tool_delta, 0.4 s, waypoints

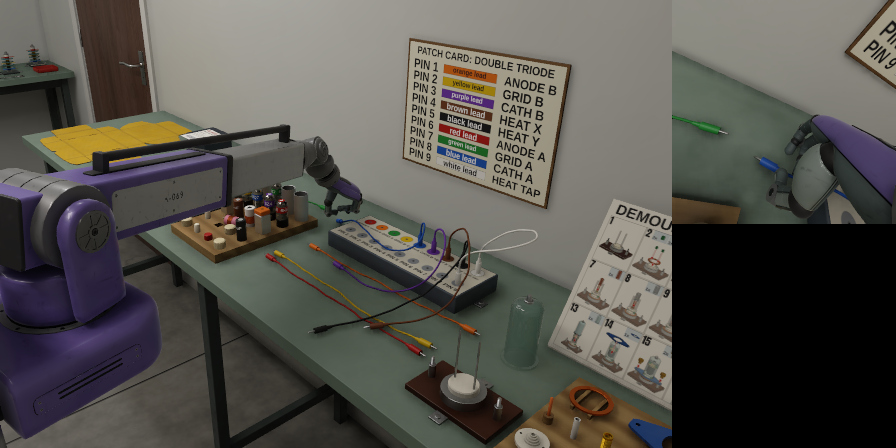R 20 677 1463, -10 99 9, 91 5 41, 7, tips 17 29 104, 18 67 105, 6 36 86, -9 31 78, -18 32 70. Base. Camera 708, 0 43 90, 100 -1 0

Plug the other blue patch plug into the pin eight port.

R506501533500500504499t500499501i500500500m500500500r500500499l500501500 B500500500
